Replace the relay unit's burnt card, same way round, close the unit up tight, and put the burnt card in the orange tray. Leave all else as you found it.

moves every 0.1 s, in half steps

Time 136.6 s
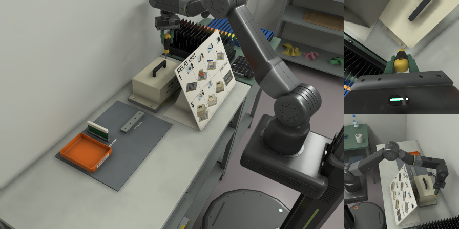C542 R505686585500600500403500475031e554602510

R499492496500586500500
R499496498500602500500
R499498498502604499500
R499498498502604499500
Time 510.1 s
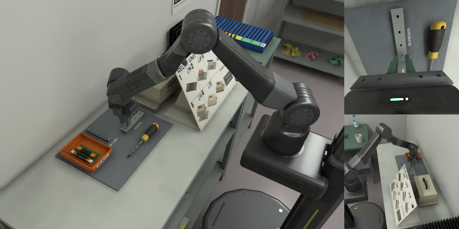C542 R465723477504600506586500449019e527602452

hold
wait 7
R503498501
hold
hold
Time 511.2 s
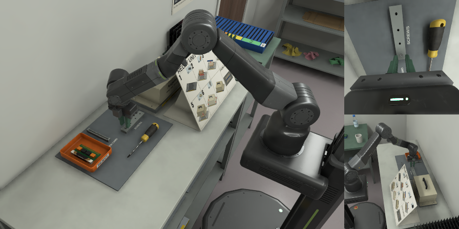C542 R465723476504600506586500449019e527602452

R501508504
R502520506
R504524505
R503518501
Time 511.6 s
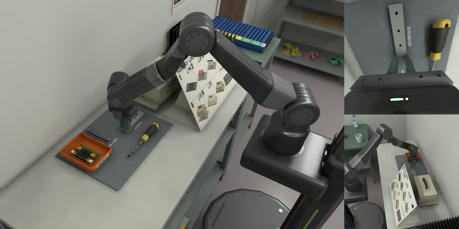C542 R465727477504600506586500449019e526604452

R502508499
hold
hold
R503498501500500500481
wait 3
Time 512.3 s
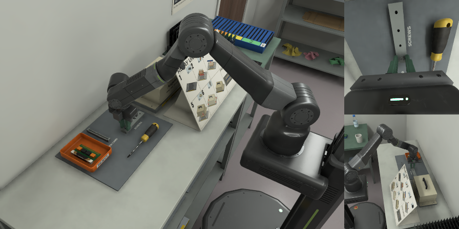C542 R465728477504600506586500449011e525605452

hold
hold
hold
hold
R503492501
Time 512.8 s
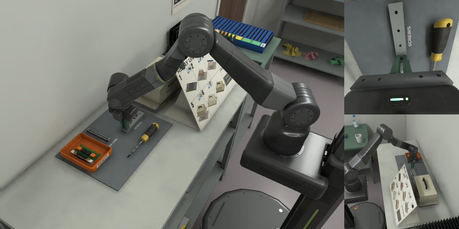C542 R465728477504600506586500449007e525605452

R503484501
R503480501
R503478501
R506470504
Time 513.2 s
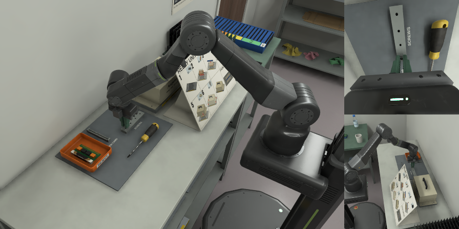C542 R465724477504600506586500449007e527603452

R514464514
R532472541
R551486569
R560492582
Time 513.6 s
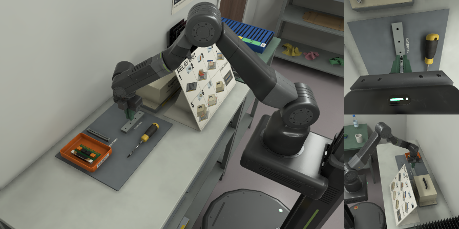C542 R471719485504600506586500449007e531597457

R562494582
R562494582
R562494582
R555498575
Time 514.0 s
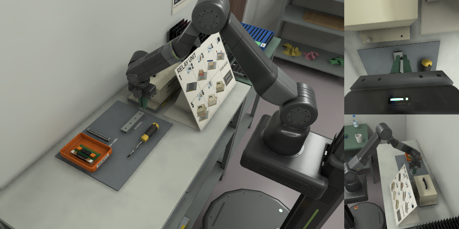C542 R484718503504600506586500449007e537593467

R547504564500500500500
R532514540
R515518518
R505514502
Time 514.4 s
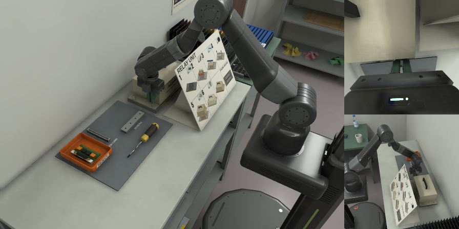C542 R490720512504600506586500449007e538593474

hold
R502498499
hold
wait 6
R501498497
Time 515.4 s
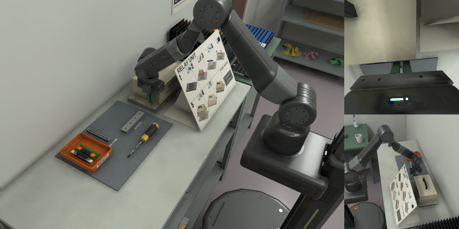C542 R490722512504600506586500449007e538594474

hold
hold
hold
R502506499
R502512499
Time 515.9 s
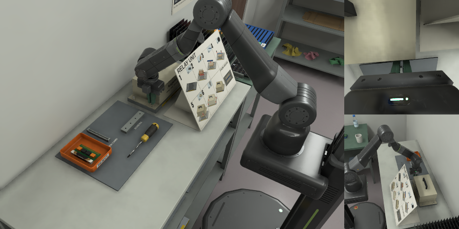C542 R490722512504600506586500449007e538594474

R501512497
R501508497
R502506499
R502504499
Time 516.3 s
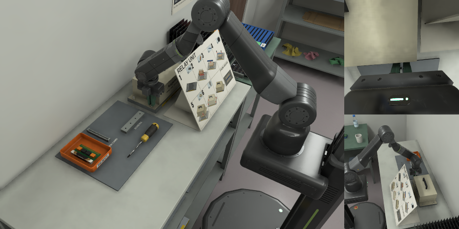C542 R490724512504600506586500449007e537595474

R502506499
R502510499
hold
hold
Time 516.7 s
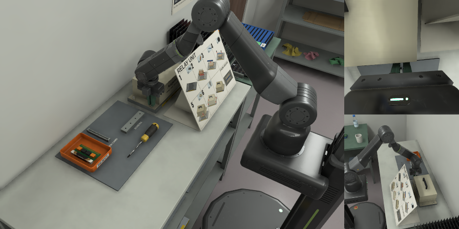C542 R490724512504600506586500449007e536595474

R502502499
R503492501
R503486501
R502482499
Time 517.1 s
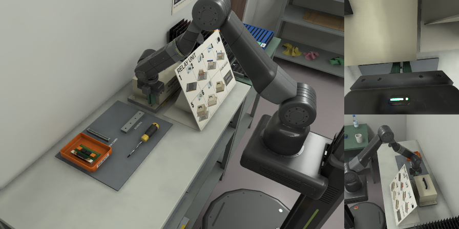C542 R490723512504600506586500449007e537595474

R502488499
hold
hold
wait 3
R502504499
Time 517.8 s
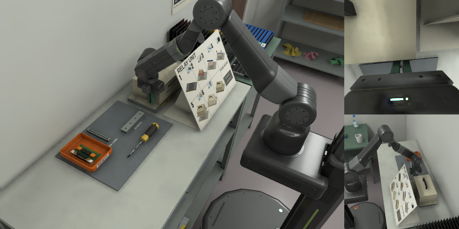C542 R490722512504600506586500449007e538594474

R503510501
R503512501
R502508499
R502506499
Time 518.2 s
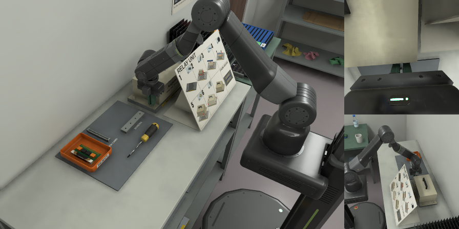C542 R490724512504600506586500449007e537595474

R502504499
R502504499
R502506499
hold
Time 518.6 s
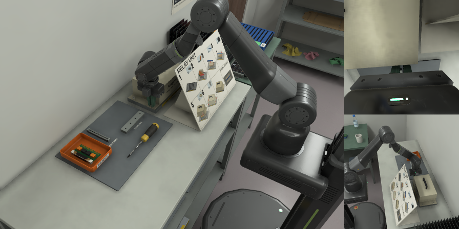C542 R490725512504600506586500449007e536596474

hold
hold
R502498499500500500512
hold
hold
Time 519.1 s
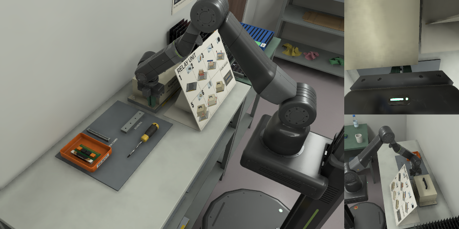C542 R490726512504600506586500449008e536596474

hold
hold
hold
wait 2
R502476499
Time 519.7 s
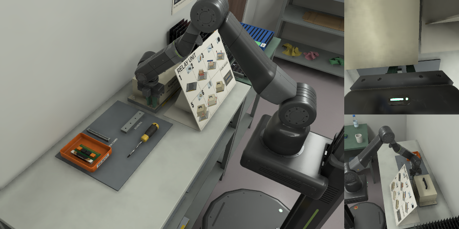C542 R490726512504600506586500449019e536596474

R502452499
R502424499
R502408499
R499400498
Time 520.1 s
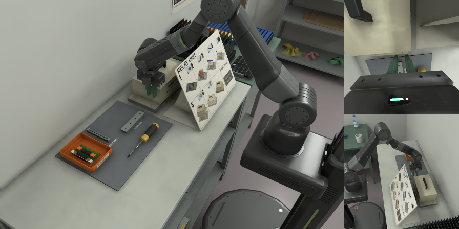C542 R490708512504600506586500449019e543588472

R497410491500500500507
R483448459498500501500
R471490426496500501515
R468514407496498501500
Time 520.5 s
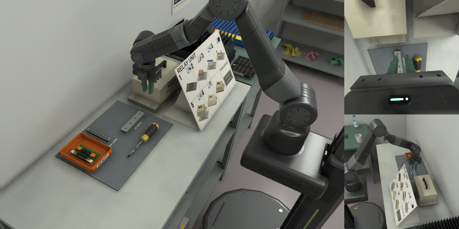C542 R486700501503600504586500449023e547582466

R475518403496498501522
R494516402497498503500
R509516403495500504506
R519514408
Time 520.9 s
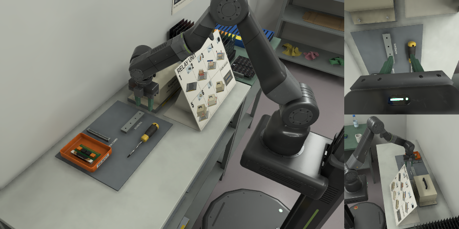C542 R484704483501600502587500450047e546581456

R519512418496498501503
R517510441496498501500
R511506462
R506502483
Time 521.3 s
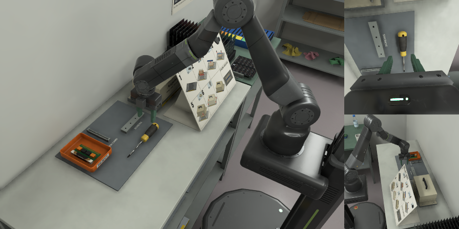C542 R487706469500600500587500450050e547580449

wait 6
R502498499
hold
hold
hold
R510518509
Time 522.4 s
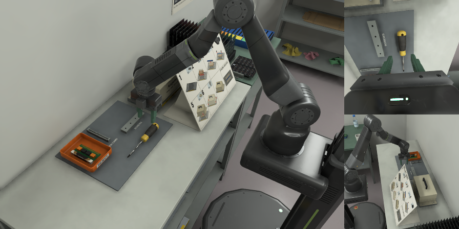C542 R487706468501600500587500450050e547580449

R518540519501502502500
R523560528501504502500
R524568530500504500500
R518574521
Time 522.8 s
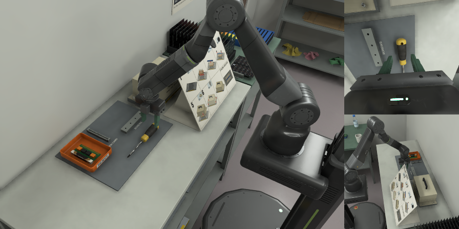C542 R491718473500600500586500449050e541585452

R510570509
R505554502
R504536500
R503518501
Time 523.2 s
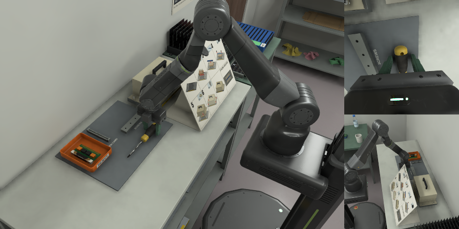C542 R492730475500600500586500448050e535592454

hold
hold
R502498499498500501496
hold
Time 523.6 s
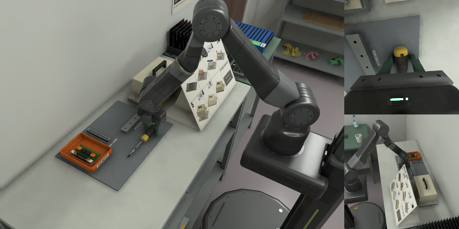C542 R492731475500600500586500449050e534593454

hold
R503498501501500502496
hold
R502498499500500500496
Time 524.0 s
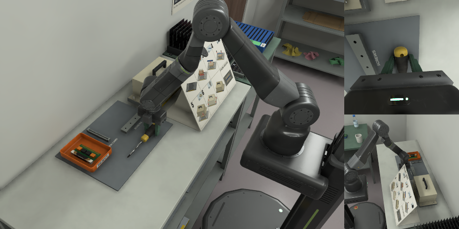C542 R492731475500600500586500449042e534593454

hold
R502498499500500500496
R503498501
R503498501500500500496
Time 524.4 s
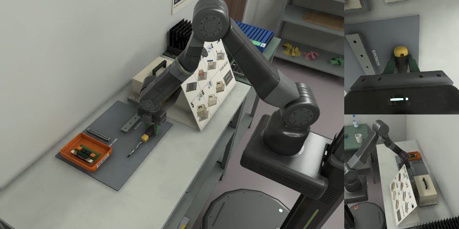C542 R492731475500600500586500449034e534593454

hold
hold
R502500499500500500496
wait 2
R503480501502502499500
R508458505503504497500
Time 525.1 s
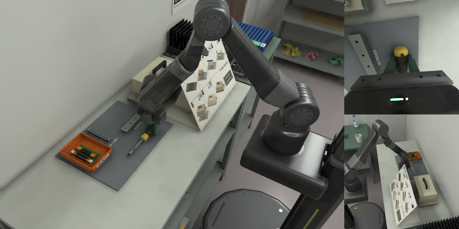C542 R492729475501600500585500448033e535592454

R529444521507518485500
R549438540512534470500
R553434545520542461500
R547434542525544459500
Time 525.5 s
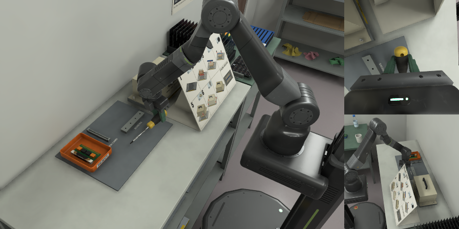C542 R502715482524597508568489428033e540587455

R539434537530546459500
R531434531532544460500
R517440524536540463500
R504454516535534468500
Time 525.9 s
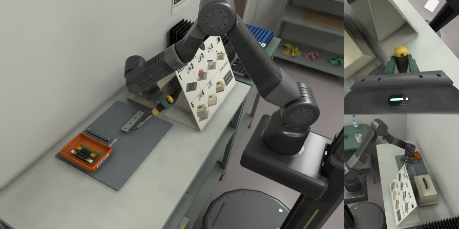C542 R507703488553583518540494408033e538589455

R487480505526522478500
R475506496512512487500
R475518494
R478516493501502502500
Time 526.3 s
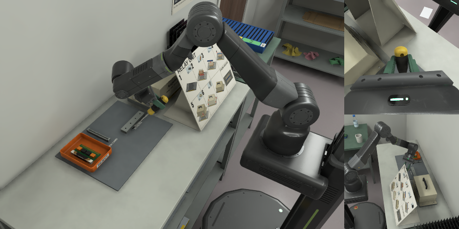C542 R501704488561577520532499405033e531597454

R476498492498500511500
R471480490493500522500
R461468487490500531500
R454466485489500534500
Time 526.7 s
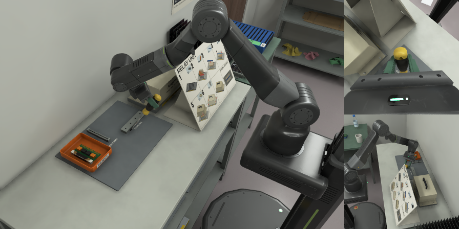C542 R494700485548586516532500405032e534593453

R451470482489500534500
R447474483490502536500
R445478484490502536496
R443482483490500536500
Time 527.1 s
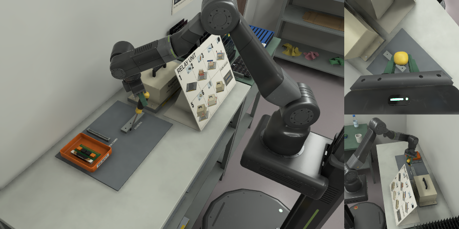C542 R482695481526596508532499405032e539587453

R440488482490500536500
R442492481490502536506
R450496484493502532500
R464500490494500525500
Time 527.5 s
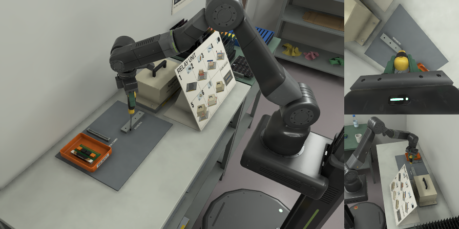C542 R471693477505600500532499405032e542584453

R482502496
R494502500
R501502502501500504500
hold
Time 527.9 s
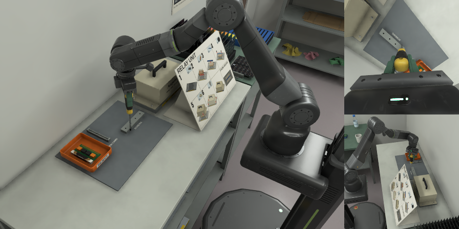C542 R469693477501600499532499405032e542584453

hold
hold
R501492502501500504490
R503484501
R503472501
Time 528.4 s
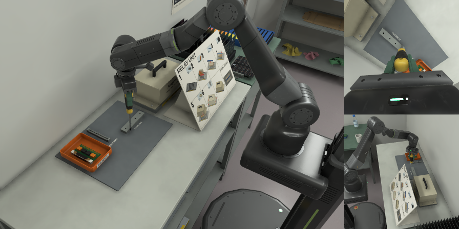C542 R469692477500600499532499405032e543583453

R503466503503498501500
R503466503503490501500
R507472506500478500500
R511480513499450498500
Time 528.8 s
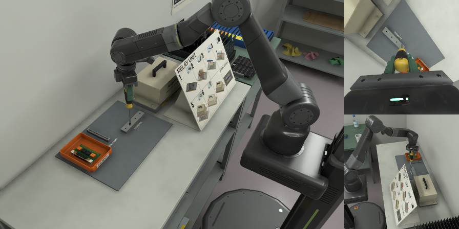C542 R470685478500600500540500408031e546580453

R516490522499422498500
R520494525498406501500
R520494527498400501500
R519494527500396500500
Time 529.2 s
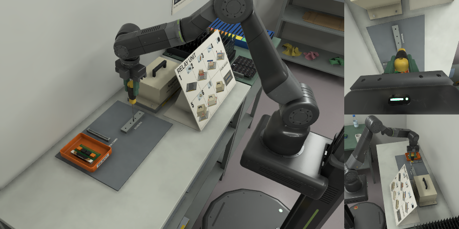C542 R473684483500600500587500451031e548579455

R518494525500396500500
R520494525500396500500
R520494527500396500500
R519496527500398500500
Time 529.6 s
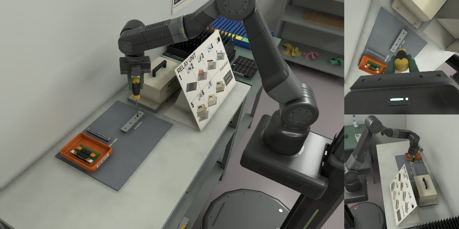C542 R476683487500600500599500517031e550578458

R518496525500398500500
R519494527500396500500
R519492527500396500500
R520494525500396500500
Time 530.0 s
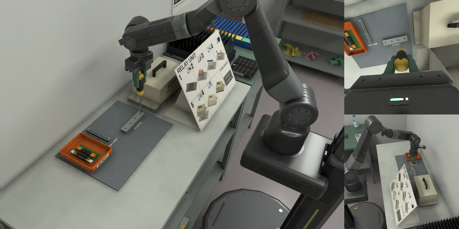C542 R480682494500600500551500586031e552577460

R520494525500396500500
R519494527500396500500
R519494527499396498500
R518496525500398500500
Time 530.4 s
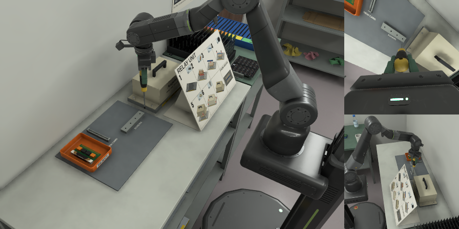C542 R484681500500600500476500597031e554576463

R518494525500398500500
R520494525500396500500
R519494527500396500500
R518494525500398500500
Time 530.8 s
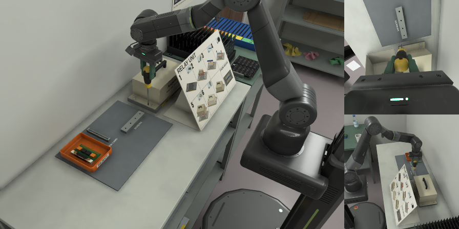C542 R487681505500600500416500554031e556575465

R517494524500402500500
R516496522500414500500
R513496517498430501500
R510496511500450500500
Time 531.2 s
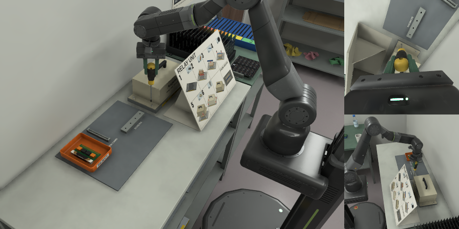C542 R490680510500600500400500493031e557574467

R507496508500470500500
R505498502500486500500
hold
R502498499501498502500
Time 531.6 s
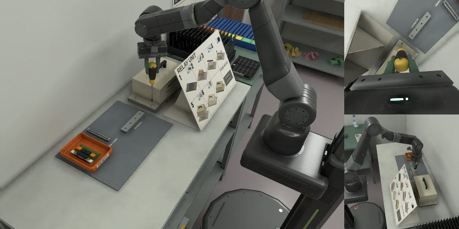C542 R491680511500600500402500479031e558574468

hold
R502498499500500500500
hold
hold
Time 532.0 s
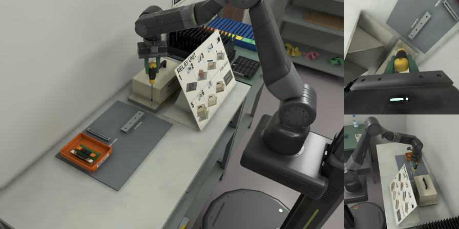C542 R491680511500600500402500478031e558574468

hold
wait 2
R503502501500486500500
R503506501500470500500
R501510502498452501500
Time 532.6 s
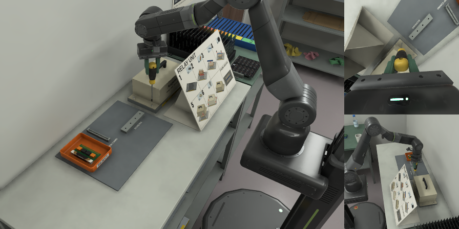C542 R491681511500600500405500468031e557575468

R501512504498440501500
R501512504500440500500
R503510503500450500500
R503508501501468502500
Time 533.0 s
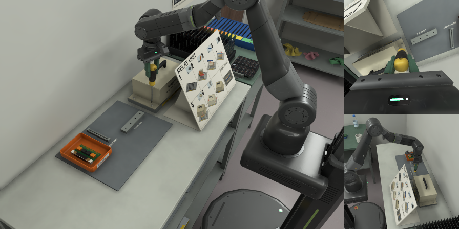C542 R491684512500600500427500432031e556576469

R501508502501484502500
R500508500500492500500
R502510499
R502510499
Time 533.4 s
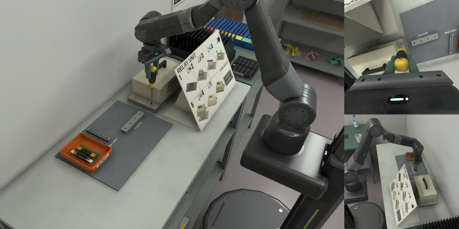C542 R490686512500600500433500426031e555577470

R502508499
R502504499
R502502499
hold
hold
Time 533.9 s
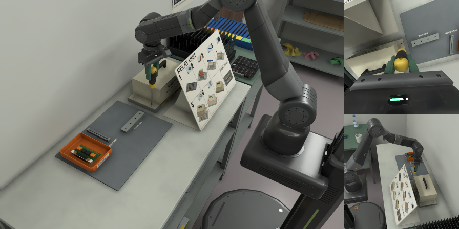C542 R490687512500600500432500426031e554577470

R502502499500546500500
R502502499502592499500
R501502497503608501500
R501502497503610501500
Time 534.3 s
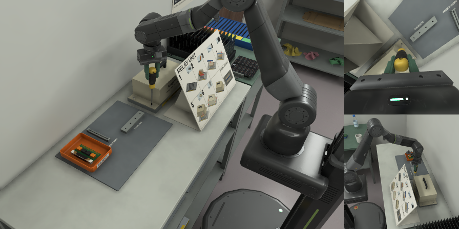C542 R490687512500600500405500470031e554577470

R502502499500610500500
R502502499500610500500
R501502497502610499500
R501502497502610499500
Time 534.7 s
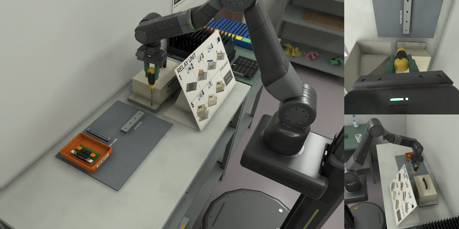C542 R490687512500600500408500539031e554577470

R502502499500610500500
R502502499500612500500
R502502499502612499500
R502502499502610499500
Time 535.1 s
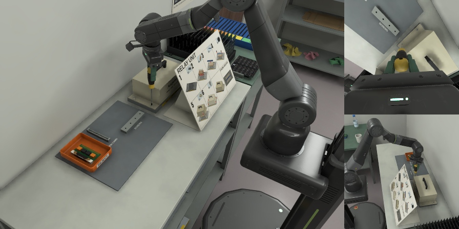C542 R490687512500600500475500597031e554577469

R502502499500610500500
R502502499500610500500
R500502500500610500500
R500502500500610500500
